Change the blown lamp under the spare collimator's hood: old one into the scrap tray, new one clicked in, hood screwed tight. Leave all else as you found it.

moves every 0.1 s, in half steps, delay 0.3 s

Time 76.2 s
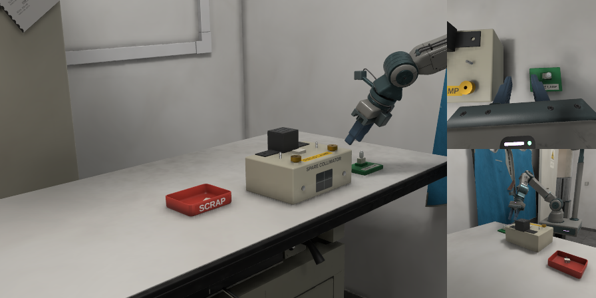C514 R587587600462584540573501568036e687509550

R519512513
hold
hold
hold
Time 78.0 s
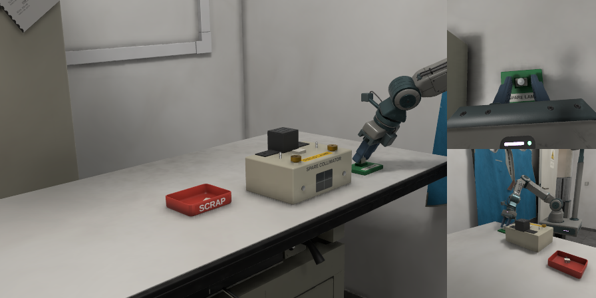C514 R595602613464584541576500565036e690519557

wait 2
R500482500
R497462497e504488488
R480446485e494480487
R464440474e480472485
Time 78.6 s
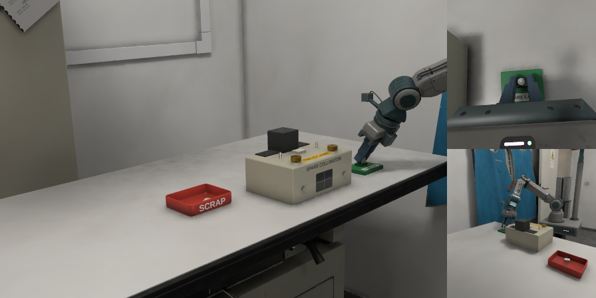C514 R595603613464584541576500565021e690519557

R450432464e470464485
R445428459e465464484
R440430457500502500500e459466484
R436438453e455468485
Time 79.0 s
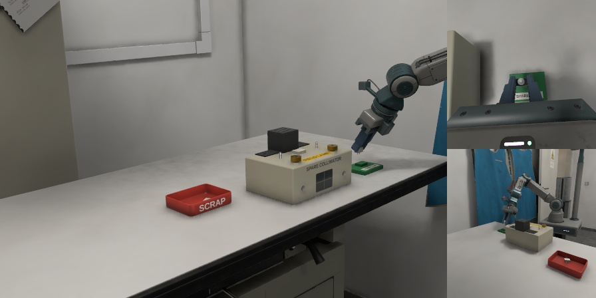C514 R591592611464584541576500565021e689515554

R428452448e446472490
R423470445e439476495
R420490442e432482499
R419502440e429486500
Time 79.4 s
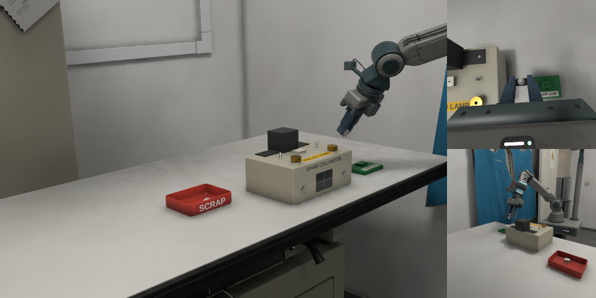C514 R578578602465584541576500565021e680508551

R419508440e425492501
R423510443
R433512450
R447510460
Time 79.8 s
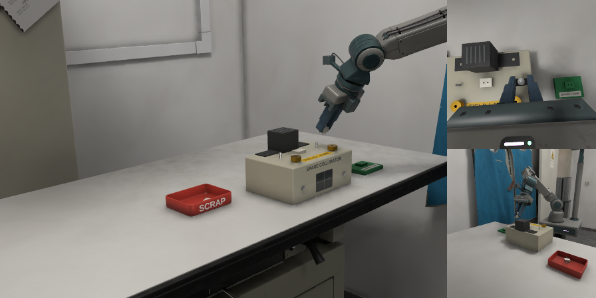C514 R561574590465584541576500565021e666503551

R469514476
R487518492500498500500
R497514499
hold
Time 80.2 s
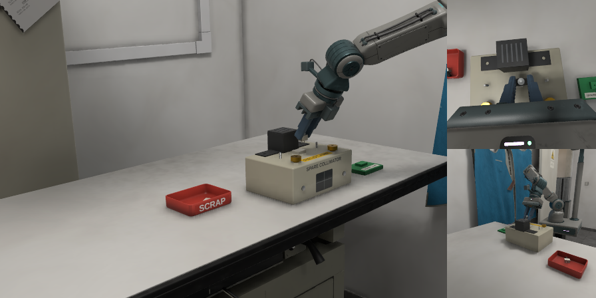C514 R547577579465584541576500565021e652503551

hold
hold
R500504500
R500508500
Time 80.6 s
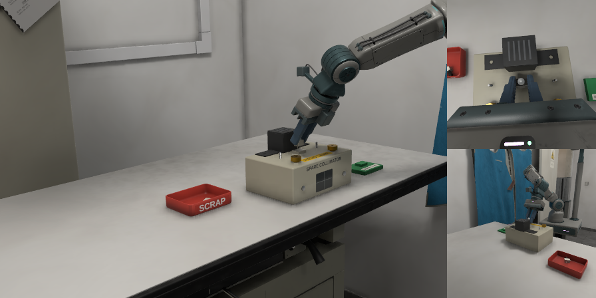C514 R545579578464584541576500565021e650504551

R500512500
R502514499
R501510497
R500504500
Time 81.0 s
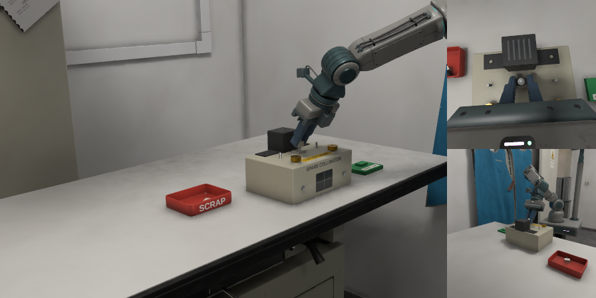C514 R545581578465584541576500565021e650504551

hold
hold
R500508500
R500512500e499508509
R500518500
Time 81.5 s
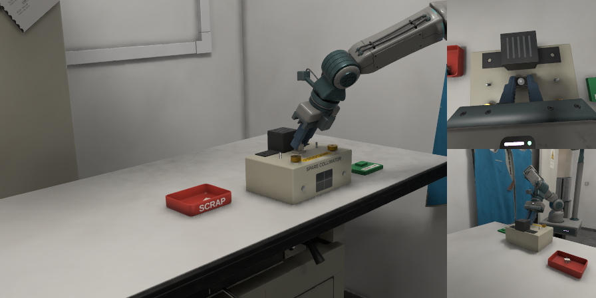C514 R545582578464584541576500565021e649504552

R500524500
R500526500
R500532500
hold
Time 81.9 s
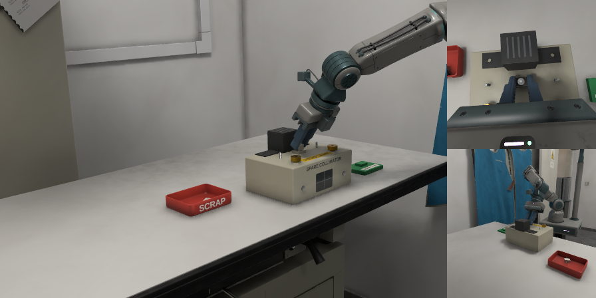C514 R545582578464583542576500565021e649504552

hold
R500524500
R500514500
R500504500
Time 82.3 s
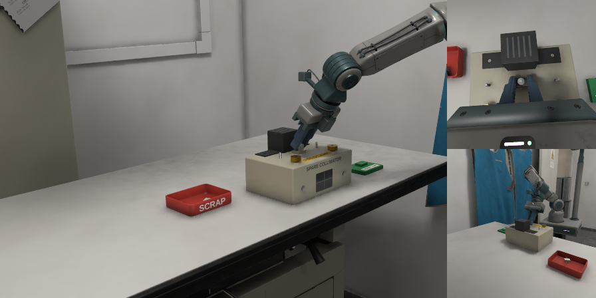C514 R545582578463583542576500565021e649504552

R500496500
R500494500
hold
hold
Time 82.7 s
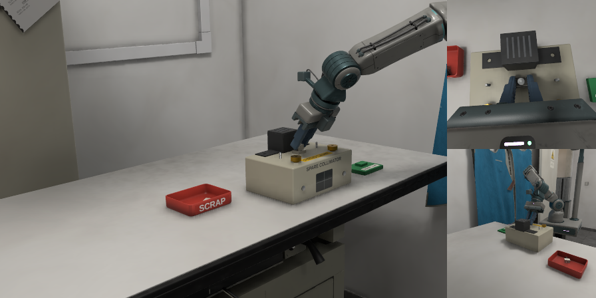C514 R545582578464584541576500565021e649504552

R500500500500500500500
hold
hold
hold
hold
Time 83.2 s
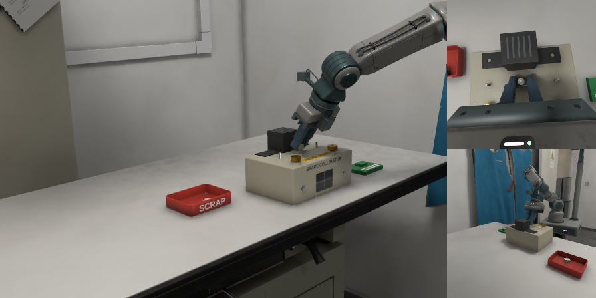C514 R545582578464584541576500565021e649504552

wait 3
R500500500500500500540
R500500500500500500540
R500500500500500500540
R500500500500500500521
hold
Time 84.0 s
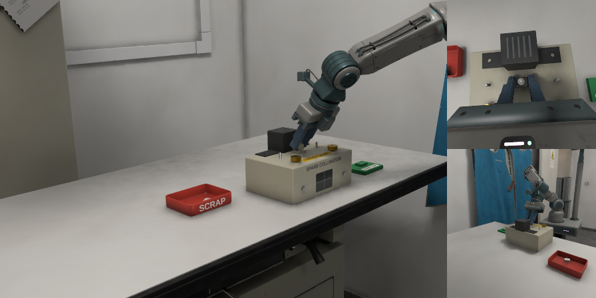C514 R545582578464584541576500565041e649504552

hold
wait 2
R491496511
R479494526
R467494540
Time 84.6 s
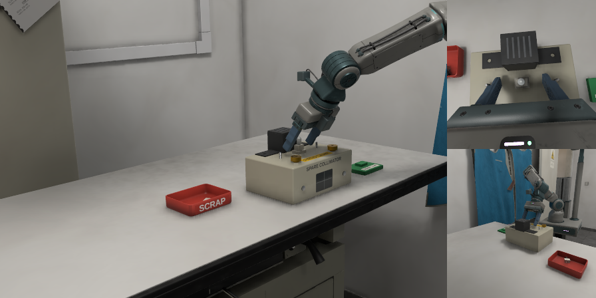C514 R545582578464584541576500565078e649504552

R462496544500502500500
R466496538
R476498529
R486498515e491514511
